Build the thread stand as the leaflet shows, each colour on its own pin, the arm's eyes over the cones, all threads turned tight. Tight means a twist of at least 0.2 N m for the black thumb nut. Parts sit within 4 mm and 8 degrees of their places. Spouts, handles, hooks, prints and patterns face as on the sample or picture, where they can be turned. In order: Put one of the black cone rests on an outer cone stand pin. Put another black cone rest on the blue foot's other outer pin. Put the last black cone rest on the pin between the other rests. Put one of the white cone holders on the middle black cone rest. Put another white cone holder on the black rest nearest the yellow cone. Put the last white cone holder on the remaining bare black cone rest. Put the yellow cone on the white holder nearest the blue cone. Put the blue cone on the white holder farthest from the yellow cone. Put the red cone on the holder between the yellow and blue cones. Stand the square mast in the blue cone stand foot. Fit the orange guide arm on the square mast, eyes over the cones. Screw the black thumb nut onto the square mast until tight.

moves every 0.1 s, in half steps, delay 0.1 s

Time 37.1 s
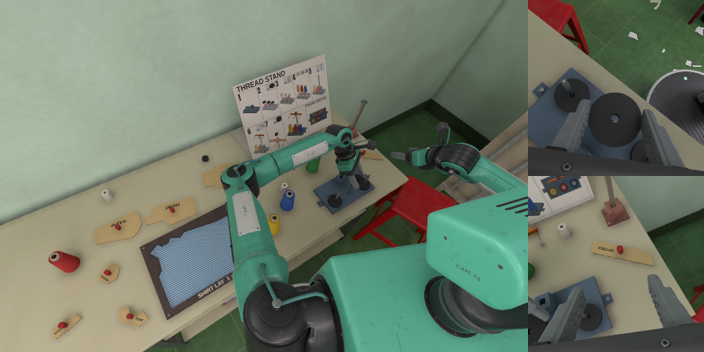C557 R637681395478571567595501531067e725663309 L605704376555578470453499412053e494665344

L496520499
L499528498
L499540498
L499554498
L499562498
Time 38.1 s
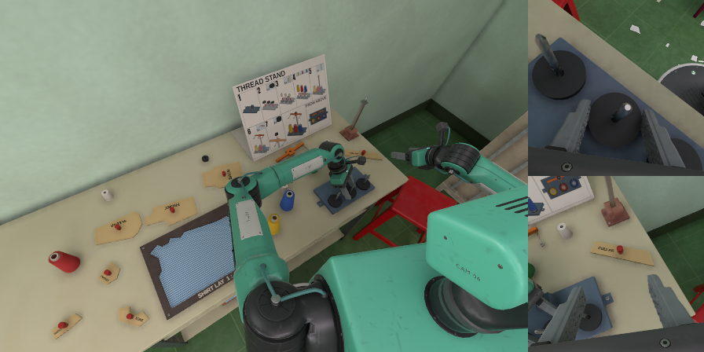C557 R637681395478571567595501531067e725663309 L604725376556578470453500412053e496675340

L499500498
L499500498500500500513
hold
hold
hold
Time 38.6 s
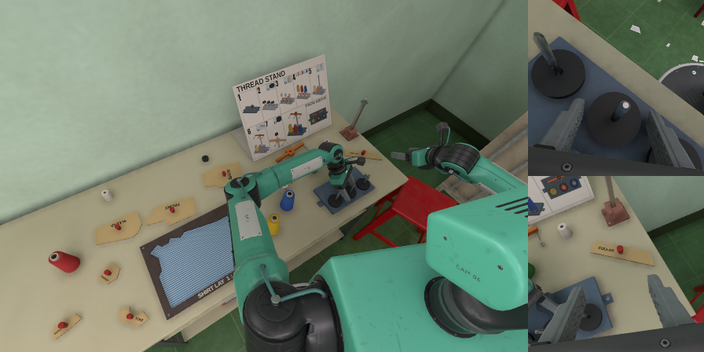C557 R637681395478571567595501531067e725663309 L604725376556577470453500412066e496675340

R496498499500500500483 L501496498
R486500498 L501480498
R472504496501496498500 L498458499
R456506493501490498500 L498434499
R442508493500484500500 L494420498
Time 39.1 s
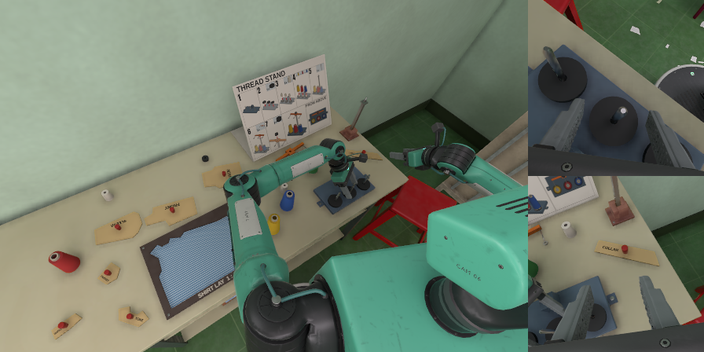C557 R633682395477571566594500533050e723666311 L604719377556578470453500412066e495673341

R434512490500478500500 L476420497500498500500
R434512490498474499500 L451432496500494500500
R434512490498470499500 L422446495500488500500
R434512490498470499500 L402456493499484498500
R436512489498470499500 L392468492499478498500e395484460
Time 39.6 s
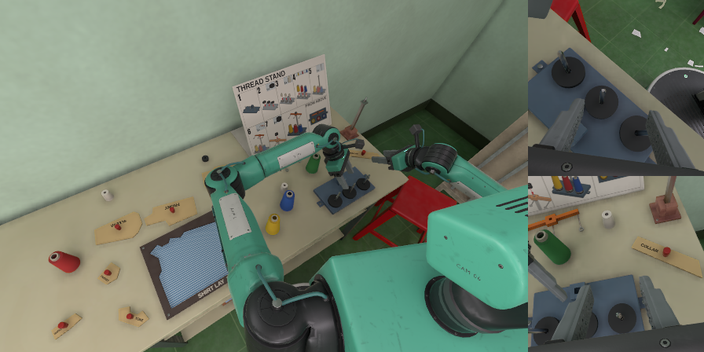C557 R616686393463572558584500554050e715674318 L591701376557578474459500409066e483664341

R438512490500470500500 L391474494500474500483
R440514490500470500500 L393476495500472500500
R441514488498470499500 L395476493498472499500
R441514488499470498500 L393478495499470498500
R438514490499468498500 L392478497501470498500
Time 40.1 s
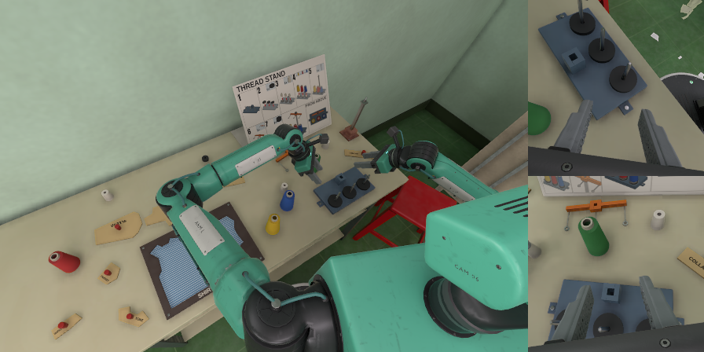C557 R599690391448573545566500575050e707680325 L562694375563577489484500401049e455660327

R438516490498470499500 L393478495500470500500
R443514489500470500500 L393478495500470500500
R443516487500470500500 L392480497500470500500
R443516489499470498500 L392482497500470500500
R445518489499470498500 L391486494501468498500e448472417
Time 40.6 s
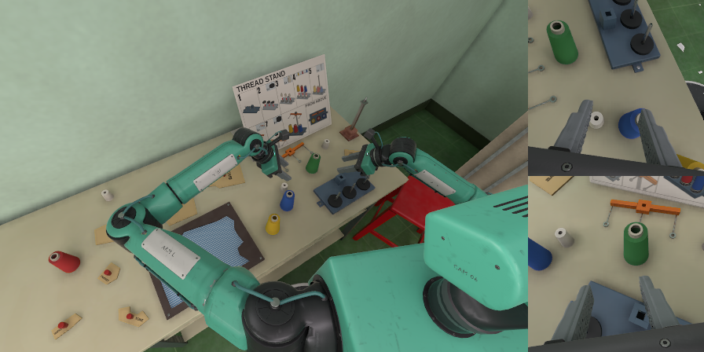C557 R583695388439574527541500591050e697684333 L532689375564576508513500401049e433655305

R445516489501470498500 L390490496501470498500e452470417
R445518488500470500500 L390492496500470500500
R447518490500470500500 L390494496500470500500
R447518490501470498500 L391498494500470500500
R447518490501470498500 L391500494500468500500
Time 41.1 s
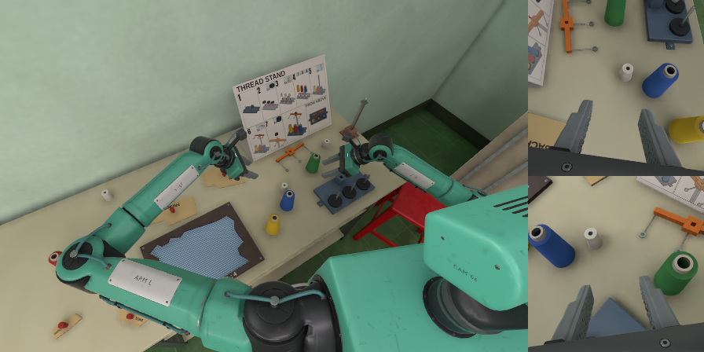C557 R567700386435575508513500599050e684686341 L501687374560576527541500409049e420648281

R447518488501470498500 L389502494500468500500
R449520489499470498500 L389504495502470501500
R448518491501472498500 L390506496502470501500
R449520489500472500500 L393510495500470500500
R447520488500470500500 L391512494500468500500
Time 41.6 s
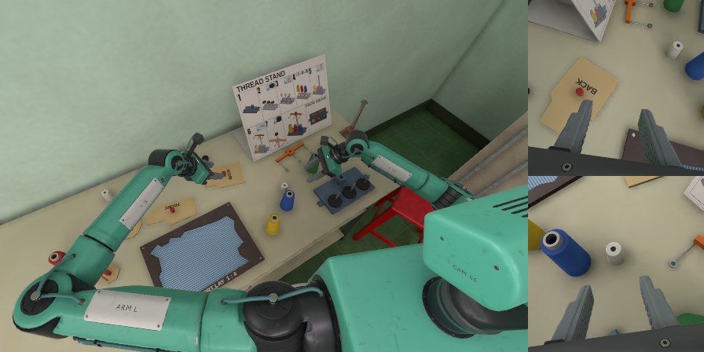C557 R550707383437577488482500598050e666687350 L467689373549575545568500427049e415640259

R447524490501472498500 L391514494502468501500
R446522492502476499500 L391516494502470501500
R450522491501482498500 L391516494502470501500
R460516494500490500500 L392518492502470501500
R474510496 L392520492502468501500
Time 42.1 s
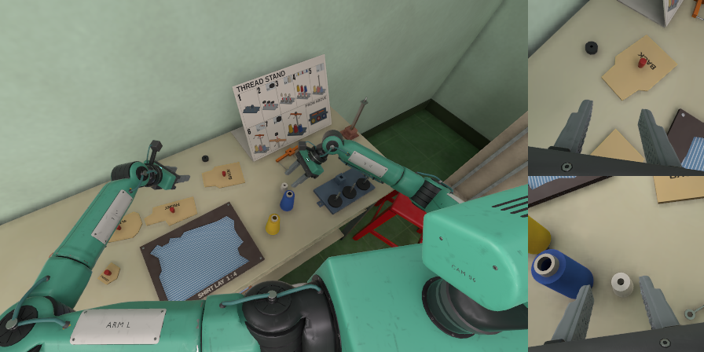C557 R537713381442578476463501593050e653687353 L439694373535574557585500447049e415636250

R488504498502498501500 L392524492500468500500
L392524492500470500500
L394526493501470502500
L394526493501468502500
L394528493502468501500
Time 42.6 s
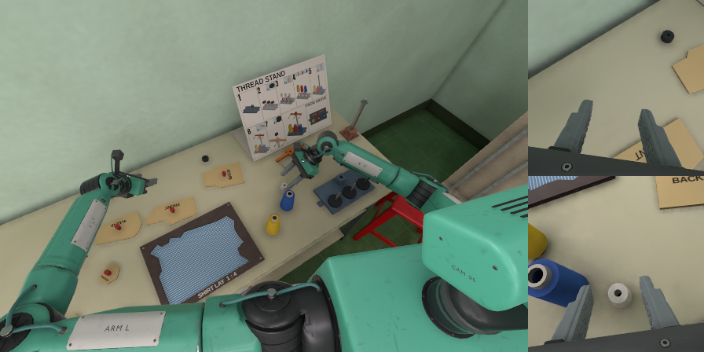C557 R534714381442578476461500592050e649687354 L406702371515574566597500477049e415635246

L392528492502470501500
L390528490501474502500
L392528490499478502500e501520530
L398526492500482500500e500524542
L406522492502486501500e502530542
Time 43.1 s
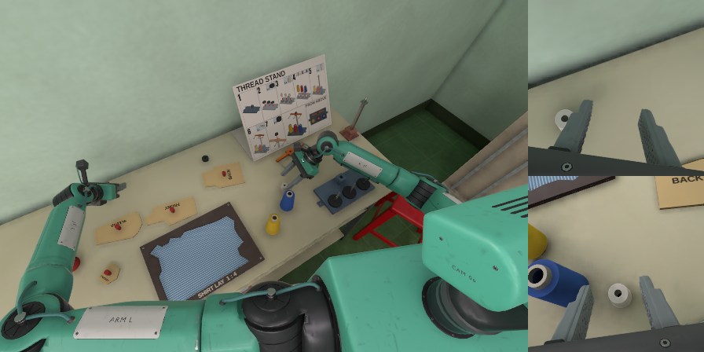C557 R534714381442578476462500592050e649687354 L378710370501573568600499499049e415638250

L429516493501492502500
L454510494499496502500
L480504498
hold
L502496499
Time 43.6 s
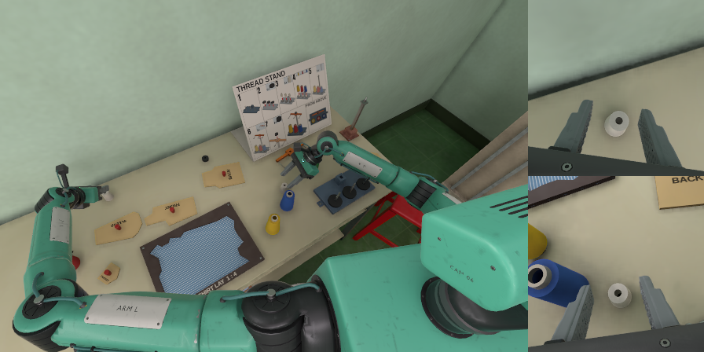C557 R534714381442578476462500592050e649687354 L364714369497573568600500504049e416644258

hold
hold
hold
R502498499 L504496499
R504498499 L506494500
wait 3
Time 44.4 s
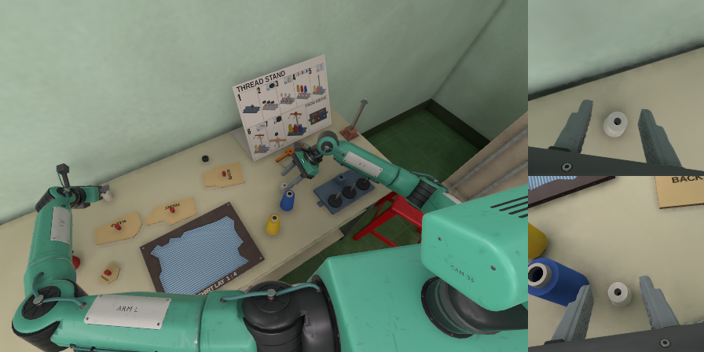C557 R535714381442578476462500592050e649687354 L364714369497573568600500504049e415643257

R499512496
R495528494
R492542493
R492548493
R494540494
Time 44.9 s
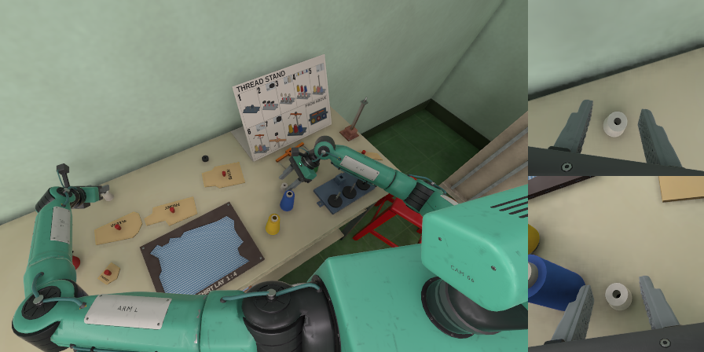C557 R533721380442578476461500592050e648690353 L364714369497573568600500504049e415643257

R499526496
R501512498
R502504499 L503496497
hold
hold
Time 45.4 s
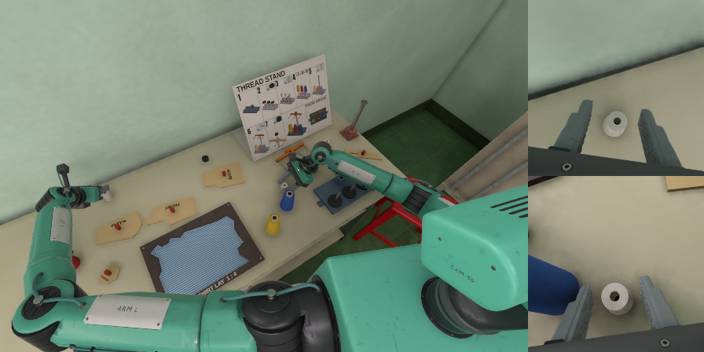C557 R532727380442578476462500592050e647692351 L364714369497573568600500504049e415643257

R502498499500500500471
hold
hold
hold
R502494499
R502480499500502500492
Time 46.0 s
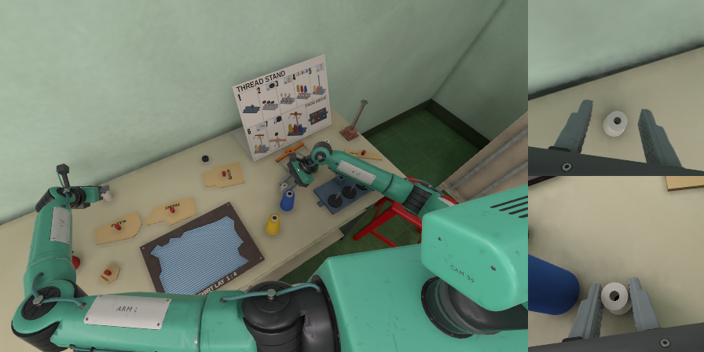C557 R532727380442578476462500592028e647692351 L364714369497573568600500504049e415643257

R502462499500504500500
R511442499500512500500
R521430500500522500500
R534432500499530502500
R546444501499534502500
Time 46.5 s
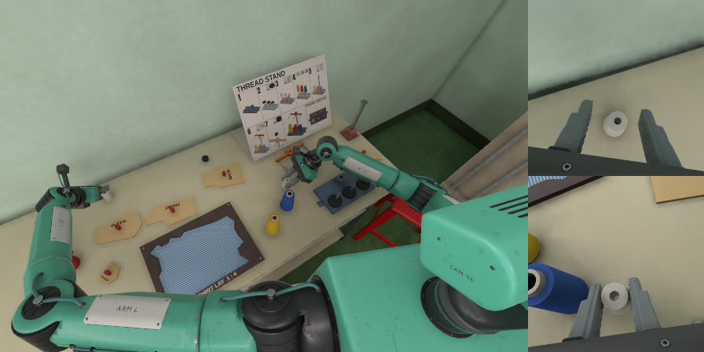C557 R534715380440578482471500596028e651689353 L364714369497573568600500504049e415643257

R556458500500536500500
R563470500500536500500e557504478
R567478499500536500500
R570482498500536500500
R571486499500536500500
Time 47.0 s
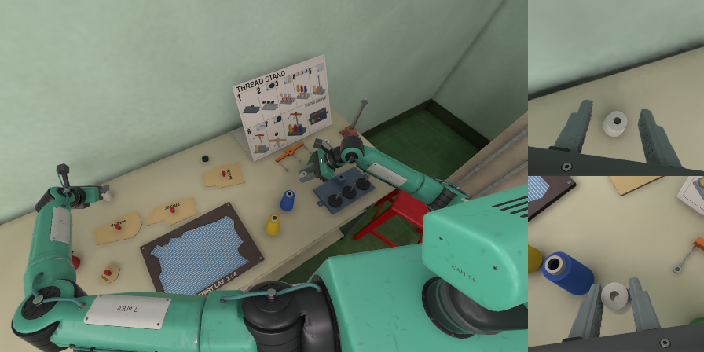C557 R549705381437578503505500600028e668688348 L364714369497573568600500504049e416643257

R571490499500536500500
R573492499500536500500
R573494499500536500500
R574496497500536500500
R574496497500536500500
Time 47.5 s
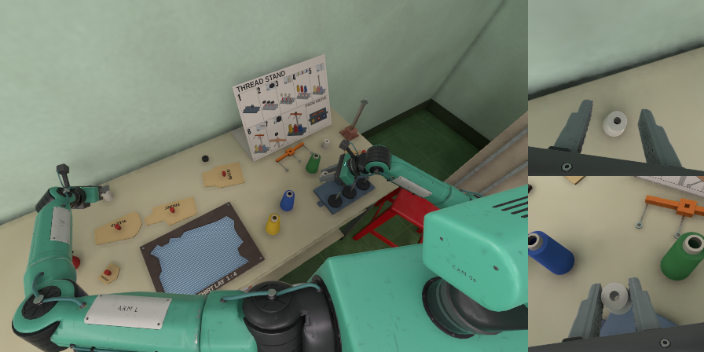C557 R569702381442577524539500592028e685689338 L364714369497573568600500504049e416643257

R575496500500538500500
R576498498499536498500
R576498498499534498500
R574500497500530500500
R562500496500520500500
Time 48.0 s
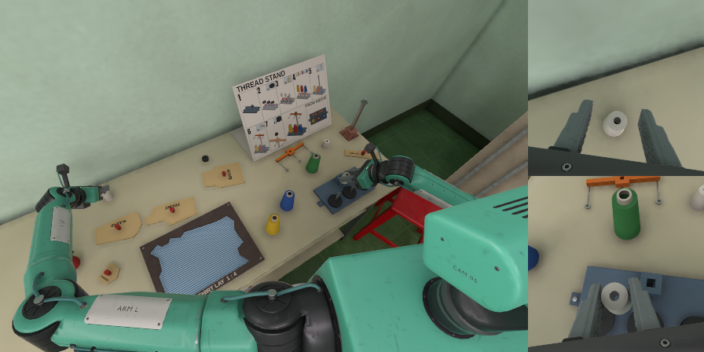C557 R589701380454578542567500574028e699687328 L364714369497573568600500504049e416643258

R545498497500510500500
R524498497
R509500498
R502500499
hold
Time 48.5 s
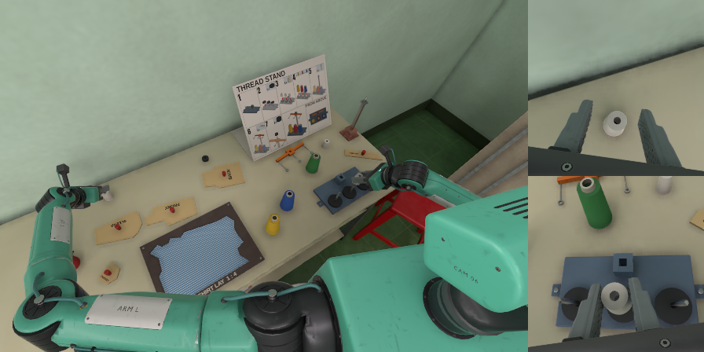C557 R599702380458578547574500567028e706684322 L364714369497573568600500504049e416643258

R502500499 L502498499
R503508497 L504502499
R503518497 L506510502
R501520498 L508520502
R501518498 L507526504
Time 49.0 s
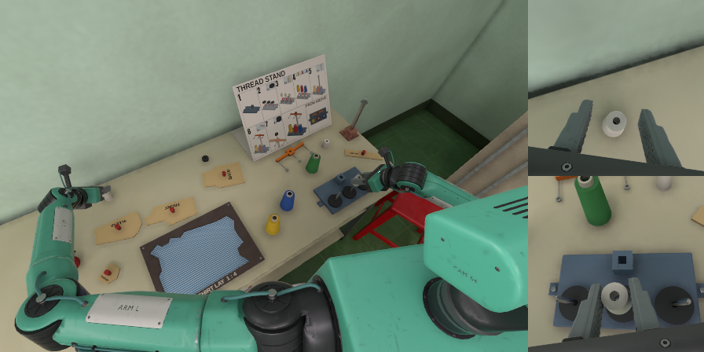C557 R600704380458578546574500567028e706685321 L365716370497573568600500504049e416644258

R502524499 L507530504
R502534499 L505530504
R503548497 L504524501
R503556497 L502520501
R501548496 L502514501
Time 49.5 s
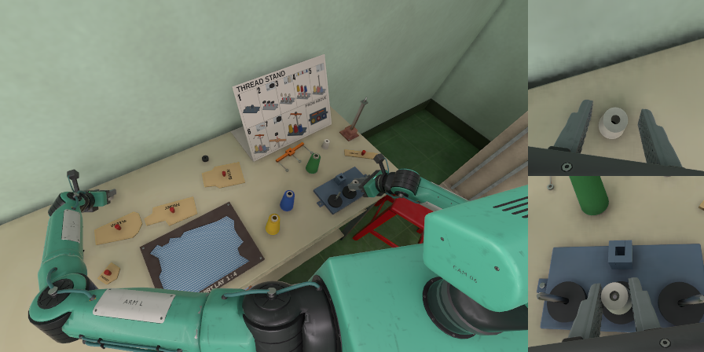C557 R599714380458578546574500567028e706687317 L366724371497573568600500504049e417648261

R501534498 L502510501
R502516499
hold
R502500499
hold
R502500499500500500511 L502496499502500501471
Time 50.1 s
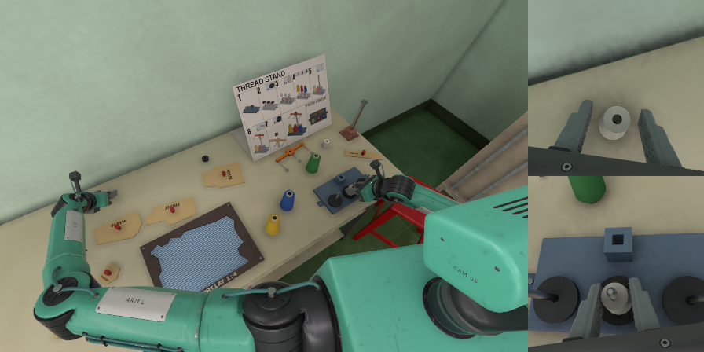C557 R599721380458578547574500567028e706690314 L366727371497573568600500504049e417650263

hold
L502498499500500500500
hold
R501496498 L502494499
R501486498 L502480499500500500493
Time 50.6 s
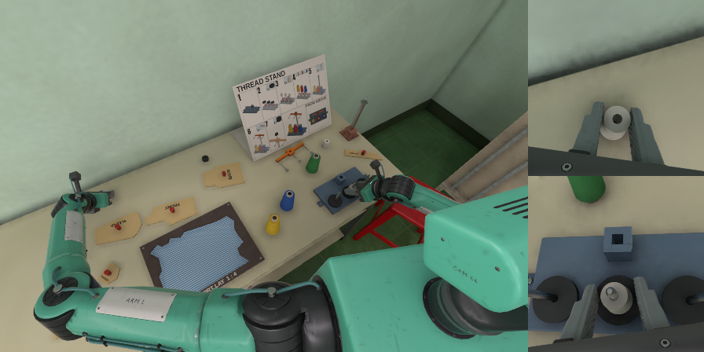C557 R600721380458578547574500567039e706690314 L366727371497573568600500504027e417650263

R502474499 L507464498500500500504
R502458499 L531452501500502500500
R502446501 L556444507500504500500
R501444504 L581450510500506500500
R499450510 L598462513500510500500
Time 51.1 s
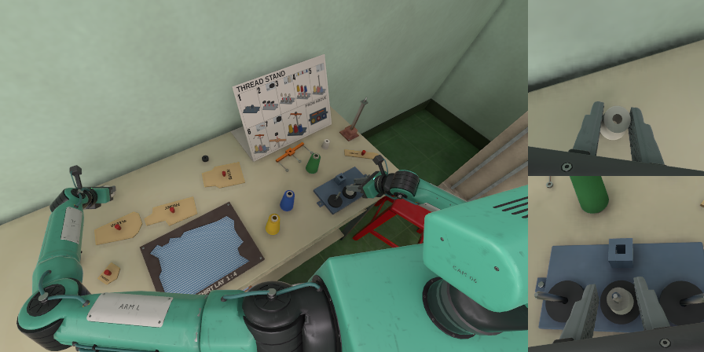C557 R599712380458578547574500567039e706688317 L372718372498573568600500503027e416644257

R494460527502502501500e486490533 L607472514500514500500
R492472548502504501500 L607476514500514500500
R489484565501506502500 L609478514501516498500
R485496577503506503500 L609478514501516498500
R484504581504506501500 L609478514500516500500
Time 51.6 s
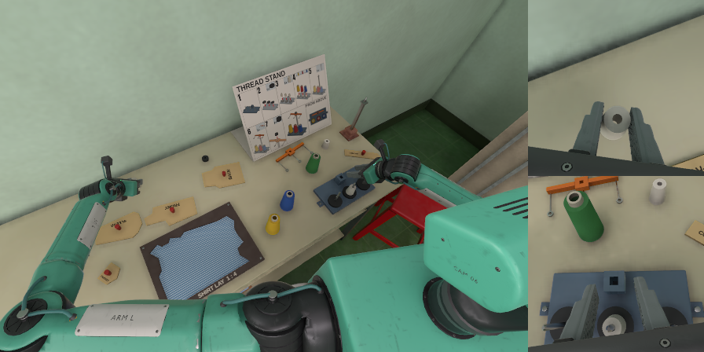C557 R597703390459577548576500565039e701686326 L400710375506573568600500491027e415638251

R484508581504508501511 L609478514500518500500
R482512580503508503500 L609478512500518500500
R482516580503506503500 L609478512500516500500
R484516581504508501500 L610480510501516498500
R486518579504508501500 L610482508501516498500
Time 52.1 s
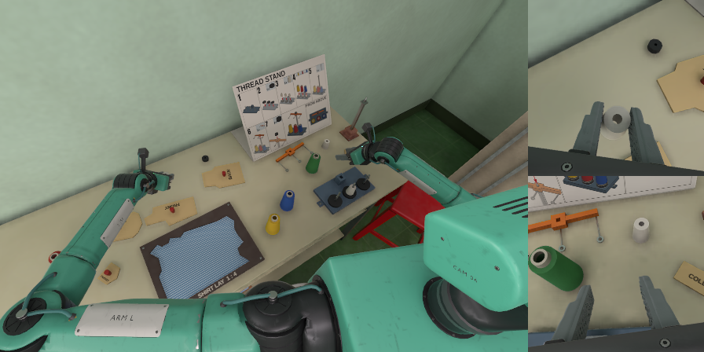C557 R592706413460575553580500560050e689689335 L429704379516573566597501476027e415638252

R484520579504508501500 L609484506500518500500e501508530
R485520577504506501500 L611484506500518500500
R488518567504506501500 L611486505500516500500
R491516556 L613488501500516500500
R492512539502502501500 L611488498500516500500
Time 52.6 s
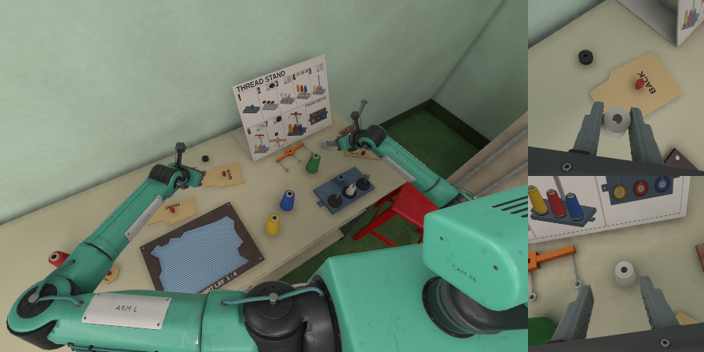C557 R587712436463574557584500554050e674690344 L462700381527573562591500460027e416642261

R496508526 L611490498501516498500
R500502513 L612492496501516498500
R501500502 L612494496500518500500e512520556
L611494494500518500500
L611494494500516500500
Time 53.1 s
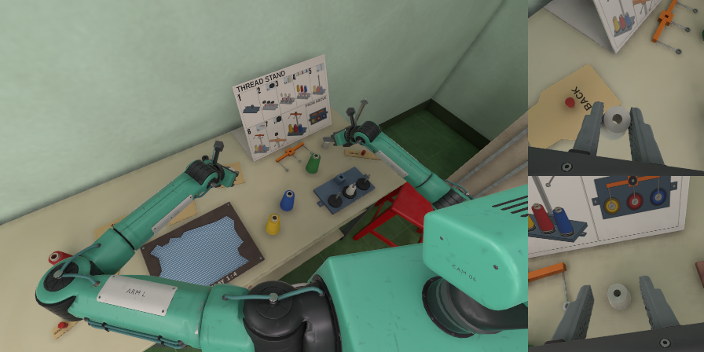C557 R586714441464573558584500554050e672690345 L490699380536573558585500447027e418647271

L611496492500516500500
L612496490500516500500
L610498488500516500500e531524570
L610500488500516500500
L608500487500518500500
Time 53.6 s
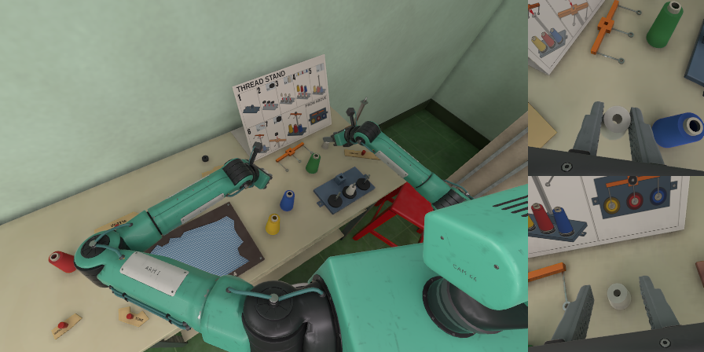C557 R586714441464573558584500554050e672690345 L520698378545573552576500435027e424654288

L611500486500518500500
L609500485500516500500
L610502483501516498500e556528569
L610504483501516498500e561524569
L608504483500516500500e567524568
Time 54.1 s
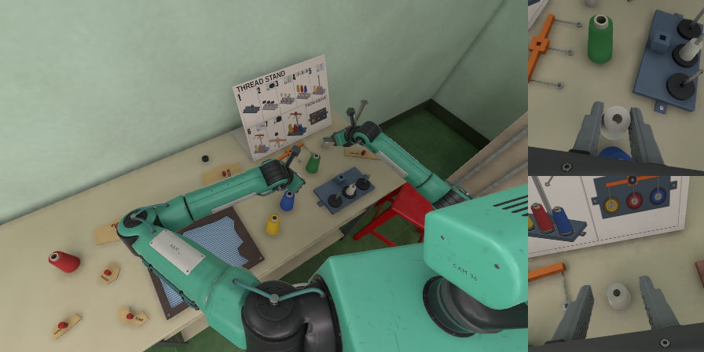C557 R586714441464573558584500554050e672690345 L553699374553573543563500422027e441664311

L608504483500514500500e572526566
L606502482500512500500e578526561
L599502482500508500500e577522555
L588502485500506500500
L566502489
